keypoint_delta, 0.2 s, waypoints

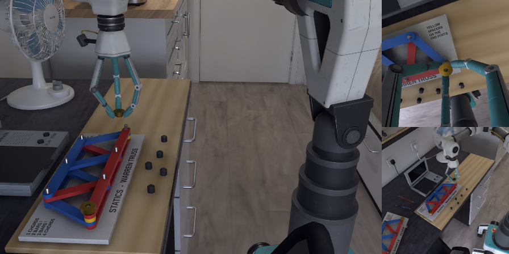R -177 411 918, 0 100 0, 77 0 63, 22, tips 0 -17 199, 16 9 199, -15 9 199. Base. Camera 513, 0 44 90, 100 0 0

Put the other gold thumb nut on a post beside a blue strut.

R500502500525500500475500499t500508498i488493496m511495497 B500500500
